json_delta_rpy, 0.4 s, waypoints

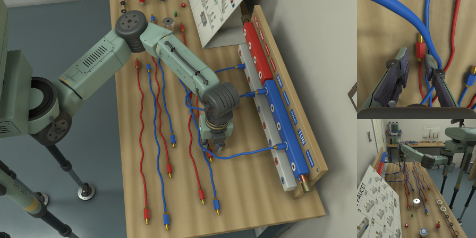R 688 -90 30, -1 0 -100, -100 1 1, 27. Base. Camera 516 -519 935, 8 51 -86, 99 -16 0

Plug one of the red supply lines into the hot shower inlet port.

{"arm": {"position": {"x": 9.5, "y": 1.3, "z": -5.7}, "rotation": {"roll": -4.6, "pitch": -0.2, "yaw": -0.1}}, "base": {"forward": 0.1, "left": 0.0, "turn_left": 0.0}}
